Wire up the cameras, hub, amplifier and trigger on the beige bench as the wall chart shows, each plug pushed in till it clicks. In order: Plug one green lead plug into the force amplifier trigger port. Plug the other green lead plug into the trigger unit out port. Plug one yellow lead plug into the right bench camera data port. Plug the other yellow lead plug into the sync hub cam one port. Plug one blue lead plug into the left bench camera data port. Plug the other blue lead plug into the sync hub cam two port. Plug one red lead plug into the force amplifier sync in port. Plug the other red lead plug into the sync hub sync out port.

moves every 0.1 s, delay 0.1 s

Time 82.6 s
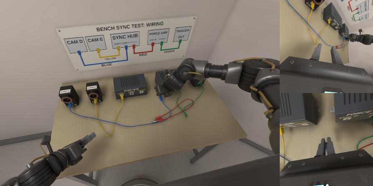C551 R524666378473590533594517531007e598583335 L449646309540550577577436502032e393636202

R451487468497505514500e491510500
R450488467497506515500e489512500
R449490467497506515500
R450491468497506515500
R449493467497505515500
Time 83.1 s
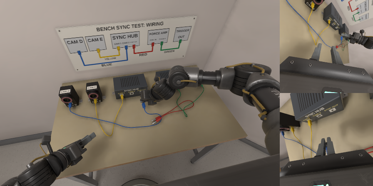C551 R499660362454583532589541520007e592590334 L449646309540550577577436502032e393636202

R450494468497505515500
R451495468497505515500
R450496467497506515500 L501500501
R449497467497506515500e474532487 L505505508
R451498468498506514500e474531485 L509511516
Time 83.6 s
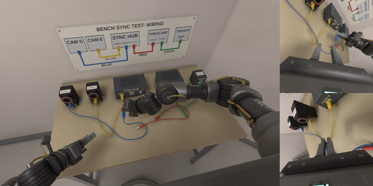C551 R473657345437571533576564509007e580605330 L449646309540550577577436502032e394637203

R456499471498505513500 L511513520
R464499476498504511500 L510512518
R479499485499502507500 L507508512
R492499494500501503500 L503504505
hold
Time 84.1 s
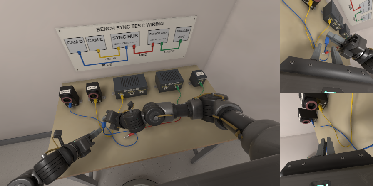C551 R456657334428560536565576502007e572615324 L453652317540550577577436502032e402642208

L500500500
hold
hold
hold
L505505509501501500500
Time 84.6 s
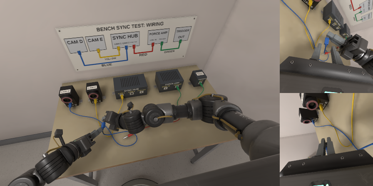C551 R456657334428560536564577502007e572615324 L453652317540550577577436502032e402642208

L509510517501502500500
L511513521
L509512518501501500500
R500500500 L506508512
L503504505
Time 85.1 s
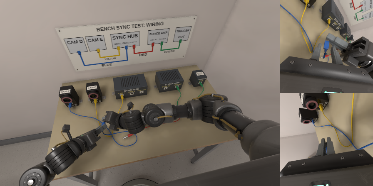C551 R456657333428560536564576502007e571615323 L457657325542549577576436500032e408645214

hold
hold
hold
L500500500500500500468
hold
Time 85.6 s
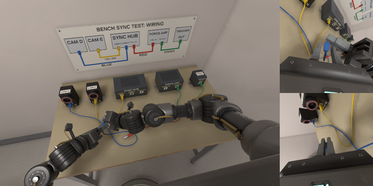C551 R456657334428560536564576502007e572615324 L458658326542549577577436500032e409645214

hold
hold
hold
hold
hold
hold
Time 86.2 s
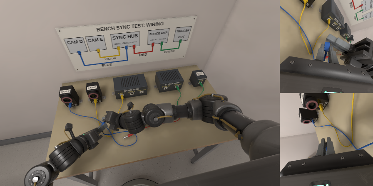C551 R456657334428560536564577502007e572615324 L458658326542549577577436500015e409645214

R500500500500500500519
hold
hold
hold
hold
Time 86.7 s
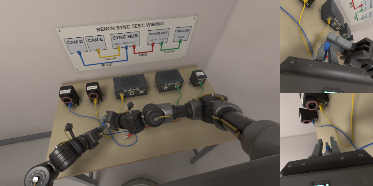C551 R456657334428560536564577502026e572615324 L458658326542549577576436499015e409645214

hold
R506495498
R518486495
R533479496502499498500
R545478499504497496500
R552482504506496493503 L505501507499500503500
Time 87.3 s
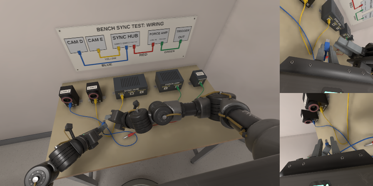C551 R467650332429560536566575505026e582610325 L458658326542549577576436499015e409645214

R556487510509495490500e544468509 L513503519499498508500
R557491514510494489504e544466506 L521505531499496513500
R558494515511493488500 L528507538498495516500
R557495514510493488500 L531507541498495517500
R554495513510493488500 L530509539497495517500
